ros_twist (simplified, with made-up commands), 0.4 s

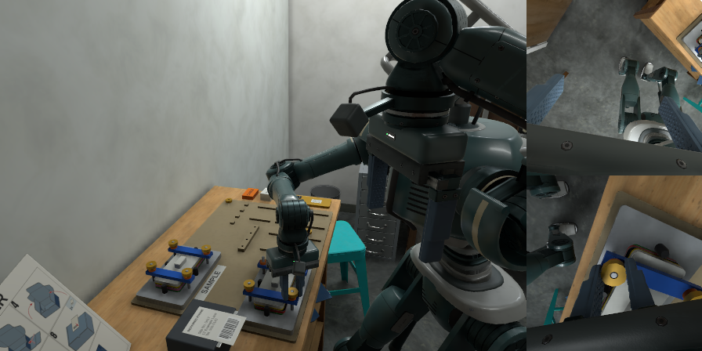R 381 -7 76, 0 -1 -100, 99 13 0, 25. L 331 301 435, 0 0 -100, 0 -100 0, 110. Base. Camera 549 628 649, -16 -91 -39, -98 18 -3

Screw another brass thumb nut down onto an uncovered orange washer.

right_twist: {linear: {x: -0.001, y: 0.000, z: -0.002}, angular: {x: 0.00, y: 0.00, z: 1.69}}
right_gripper: {position: 0.036}
left_twist: {linear: {x: 0.000, y: 0.000, z: 0.000}, angular: {x: 0.00, y: 0.00, z: 0.00}}
left_gripper: {position: 0.110}
cmd_vel: {linear: {x: 0.000, y: 0.000}, angular: {z: 0.000}}
